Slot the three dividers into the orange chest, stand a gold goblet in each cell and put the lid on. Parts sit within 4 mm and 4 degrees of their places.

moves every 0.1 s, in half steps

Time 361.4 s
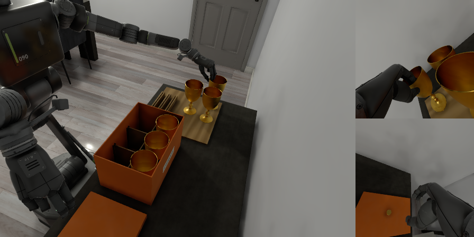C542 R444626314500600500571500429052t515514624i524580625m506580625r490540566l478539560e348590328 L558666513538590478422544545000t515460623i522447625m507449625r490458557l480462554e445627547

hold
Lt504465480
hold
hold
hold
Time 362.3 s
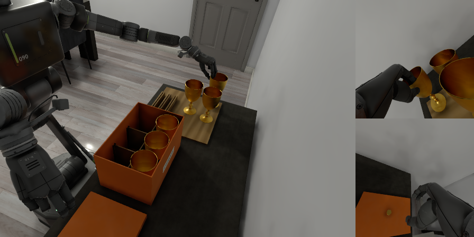C542 R444626314500600500571500429052t515514624i524580625m506580625r490540566l478539560e348590328 L558661513538590478422544545000t515459623i521447625m507449625r490458557l480462554e446625549

L496408502
L496390500
L496380500
L497374499
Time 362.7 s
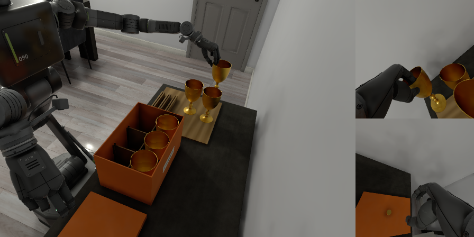C542 R444626314500600500571500429052t515514624i524580625m506580625r490540566l478539560e348590328 L558640513538590478422544545000t515459623i521447625m507449625r490458557l480462554e446617553

L494372496500502500500
L481382480500506500500
L466396462499510498500
L447426438499516498500e494476516
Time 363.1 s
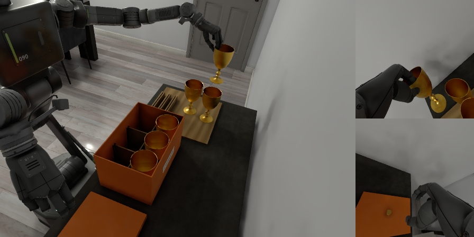C542 R444626314500600500571500429052t515514624i524580625m506580625r490540566l478539560e348590328 L555620510537590477424544548000t515459623i521447625m507449625r490458557l480462554e448609554

L430456419499522498500
L421484408500524500500
L420494406500526500500
L422496405500526500500
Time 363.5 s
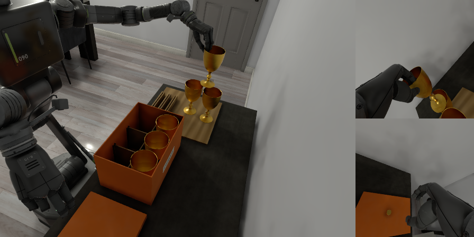C542 R444626314500600500571500429052t515514624i524580625m506580625r490540566l478539560e348590328 L539615490533590471434544560000t515459623i521447625m507449625r490458557l480462554e445608557

L422496405499526498500
L420496406497526499500
L420496406498526501500
L420496406500524500500
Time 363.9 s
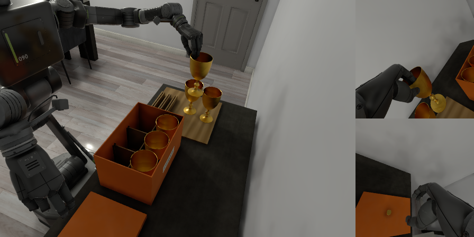C542 R444626314500600500571500429052t515514624i524580625m506580625r490540566l478539560e348590328 L524615471528590465445544571000t515459623i521447625m507449625r490458557l480462554e446610556

L420496406500524500500e515504478
L421496408500526500500e516504476
L423494407497526499500e519506468
L423496407499526498500
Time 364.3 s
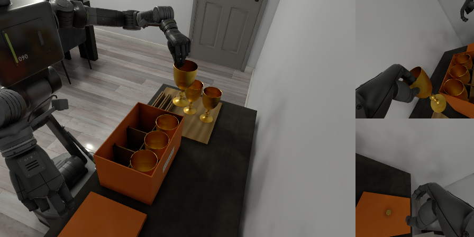C542 R444626313500600500571500429052t515514624i524580625m506580625r490540566l478539560e348590328 L509615452522590461458544579000t515459623i521447625m507449625r490458557l480462554e449611552

L423496407499524498500
L421498408500524500500
L421496408500524500500
L421496408500526500500
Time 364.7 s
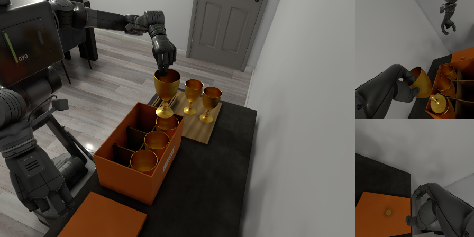C542 R444626313500600500571500429052t515514624i524580625m506580625r490540566l478539560e348590328 L493615433515590459472544585000t515459623i521447625m507449625r490458557l480462554e453614542

L423496407497526499500
L423498407497526499500e523504431
L423496407500524500500
L421496408500524500500
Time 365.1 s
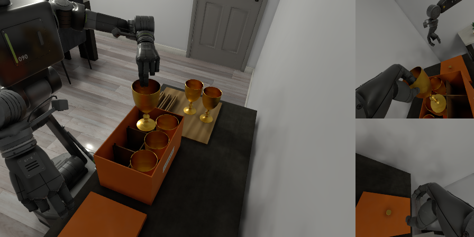C542 R444626313500600500571500429052t515514624i524580625m506580625r490540566l478539560e348590328 L478615414508590457487543589000t515459623i521447625m507449625r490458557l480462554e458615528

L421498408500524500500
L424502409497522499500
L428506413497520499500
L439504430497516499500
